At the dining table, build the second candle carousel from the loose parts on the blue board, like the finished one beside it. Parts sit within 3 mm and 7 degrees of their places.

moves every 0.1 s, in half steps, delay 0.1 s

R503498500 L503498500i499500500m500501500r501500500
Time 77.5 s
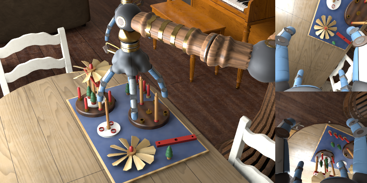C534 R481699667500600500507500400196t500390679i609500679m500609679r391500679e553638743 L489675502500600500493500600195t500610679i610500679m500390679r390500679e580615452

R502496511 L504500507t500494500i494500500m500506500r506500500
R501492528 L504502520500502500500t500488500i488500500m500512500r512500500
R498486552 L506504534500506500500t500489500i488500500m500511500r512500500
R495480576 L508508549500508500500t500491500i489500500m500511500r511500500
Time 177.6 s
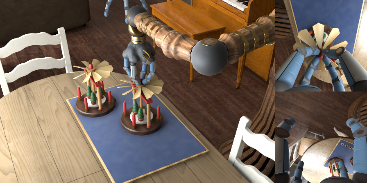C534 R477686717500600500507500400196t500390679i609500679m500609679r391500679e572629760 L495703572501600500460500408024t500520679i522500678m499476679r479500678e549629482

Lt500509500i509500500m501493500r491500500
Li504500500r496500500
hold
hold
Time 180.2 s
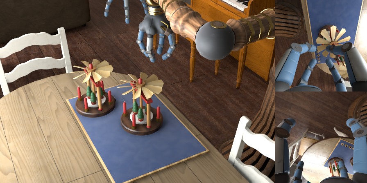C534 R477686717500600500507500400196t500390679i609500679m500609679r391500679e572630760 L512676576501600500460500408050t500534679i535500679m500465679r465500679e551614479

done
